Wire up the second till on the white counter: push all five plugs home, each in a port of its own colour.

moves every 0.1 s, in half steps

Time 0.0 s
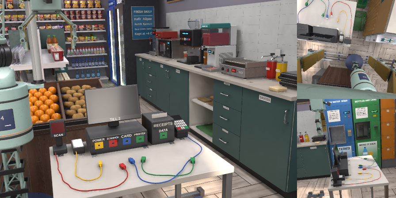C514 R393523578500600500405500467176e317378645

hold
B500502500
B500507500
B500515500
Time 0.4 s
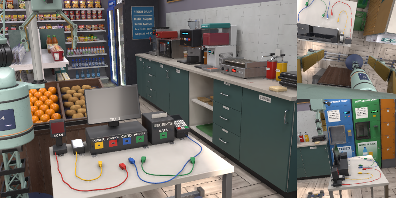C514 R395523578500600500405500468176e318378645

B500524500
B500531500
B500538500
B500545500
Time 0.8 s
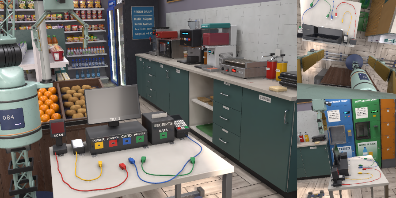C514 R408523583500600500405500468176e329378649

B499551500
B499556500
B500560501
B500564501
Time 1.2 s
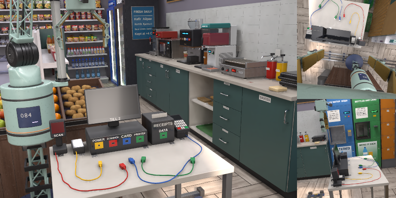C514 R430523591500600500405500467176e351378657

B500567500
B500569500
B500571500
B500571500
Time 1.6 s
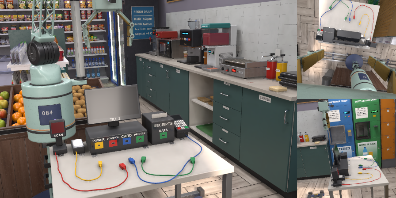C514 R454523599500600500405500467176e378378666

B499570500
B499569500
B500567500
B500563500
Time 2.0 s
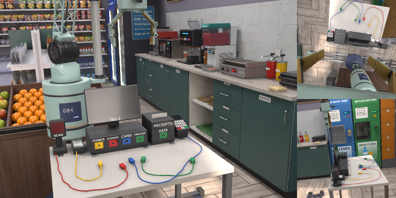C514 R485523610500600500405500467176e405378676

B500559501
B500554501
B500549500
B500543500
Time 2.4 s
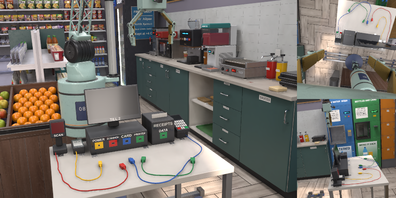C514 R506523617500600500406500467176e427378683

B500537500
B500529500
B500522500
B500514500
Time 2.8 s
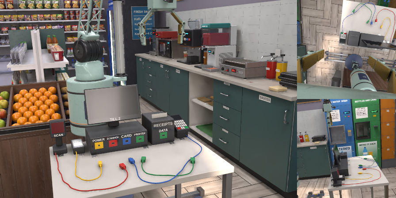C514 R516523621500600500406500467176e439378687

hold
hold
hold
hold
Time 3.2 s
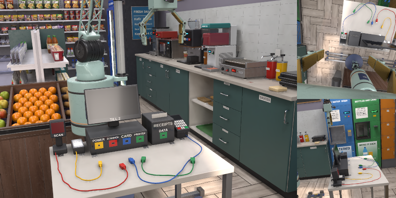C514 R517523621500600500406500467176e440378688

hold
hold
hold
R506506476503502501495
R511514451506504500485
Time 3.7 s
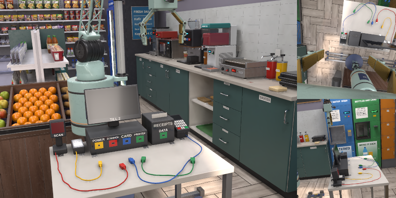C514 R517523620500600500405500468176e441379687

R521524419509508501500
R522526404511508502485
R524528395511510502500
R525532390511510502489
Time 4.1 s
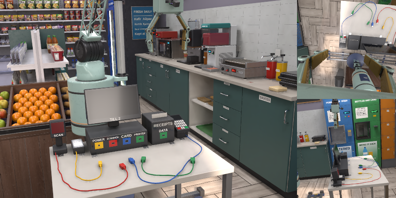C514 R522528601499600509404501473151e452386669

R523534397511510500500
R524540399509508501489
R522546400509510501500
R523552402511510500488
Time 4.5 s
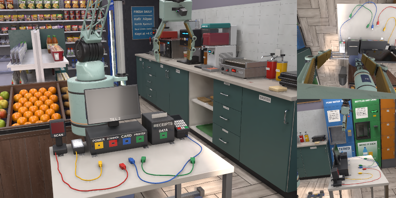C514 R526535583498598518402502479132e463399647

R520560407510510498500
R519568409510510498487
R518574418509512501500
R515580422509512501488
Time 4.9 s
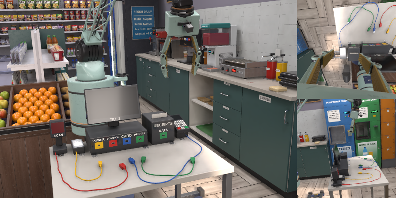C514 R531547564499596527401502487110e471417625

R514586429509510501500
R511590434510510498489
R512596440510510498500
R509600445510510498489
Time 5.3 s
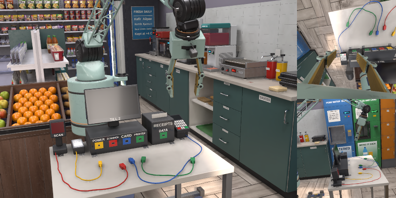C514 R534567548500593537400502495090e477438606

R508602448509510501500
R509602450509510501489
R510602452508510499500
R508598452508510499494
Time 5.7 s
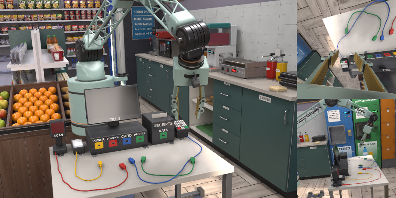C514 R536588537501589545400500501071e481462591

R504586460508510499500
R506566470506508500500
R504542482
R504526488499504498500
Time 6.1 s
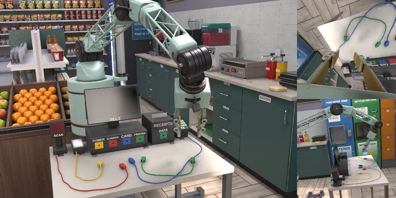C514 R536602530503586550400499506066e482481582

R502512493
R499504498499502498497
R500500500500500500497
hold
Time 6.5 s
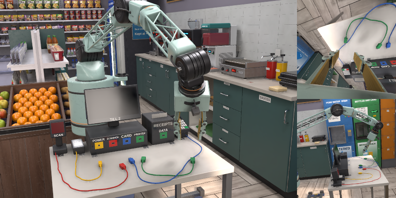C514 R536604529504586550400500508066e481483581

hold
hold
hold
R503510486498500501496
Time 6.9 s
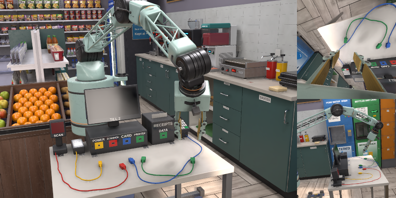C514 R537604529504586550400500507060e481483581

R505520473498500501485
R507532457500502500500
R507538450500502500494
R507542461
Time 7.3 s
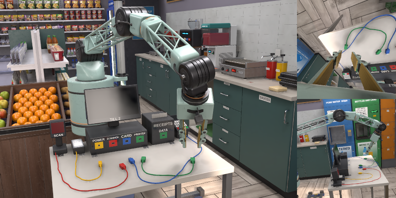C514 R538609521503587550400499508044e482496577

R507542480499502498500
R506532498
R503522503
hold
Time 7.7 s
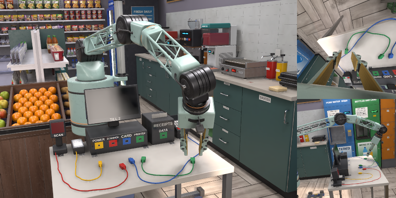C514 R539616520504587550400500509044e483504576

hold
hold
hold
R502520512500498500489
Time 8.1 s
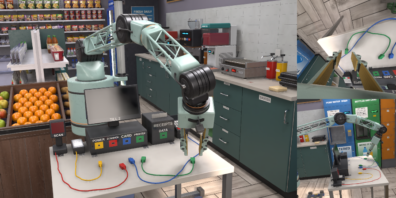C514 R539616520505587549400500509044e483503576

R502538523
R504546526
R501538521
R500526517
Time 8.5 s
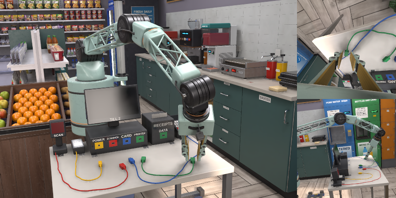C514 R539625525504587550400500508033e484503577

R502518510
hold
R500502500
hold
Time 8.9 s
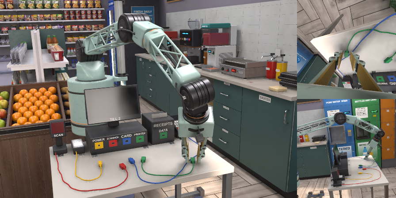C514 R539627526504587550400500508033e485503577

R500500500500498500467
hold
hold
hold
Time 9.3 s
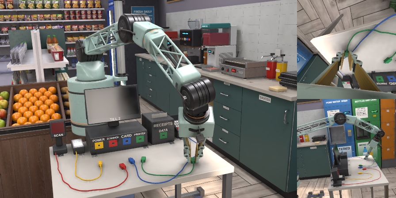C514 R540627526504587550400500507017e485503577

hold
hold
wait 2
R493482511500494500500
R486462525500488500500
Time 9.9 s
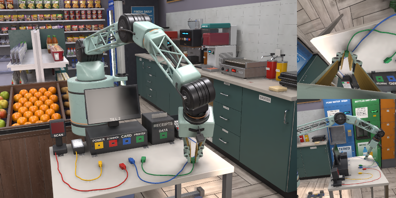C514 R539626526503586550400500506017e485502577

R472452549498480501500
R460460569499474503500
R454476583501470502500
R452488589501470504500
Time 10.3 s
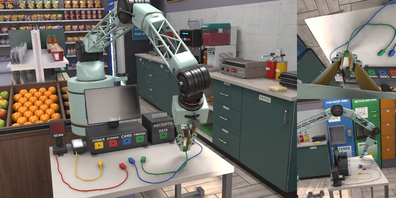C514 R532618539496587549401501490017e485481584

R451498591501472504500
R448498590501472504500
R455498585501476504500
R463498578503480503500
